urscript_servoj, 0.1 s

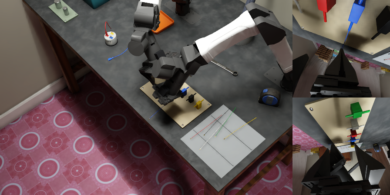R joints 31 33 70 56 60 -53, 440 -7 893, 0 59 -81, -100 0 0, 75. L joints 28 28 90 32 94 30, 481 68 846, 48 -18 -86, 0 98 -20, 1. Camera 947 675 1933, -32 -50 -81, -77 63 -9
servoj([0.5400, 0.5824, 1.2270, 0.9757, 1.0390, -0.9308]) # right
rq_move(0) # right
servoj([0.4817, 0.4924, 1.5636, 0.5530, 1.6356, 0.5191]) # left
rq_move(253) # left

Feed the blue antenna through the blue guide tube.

sync()
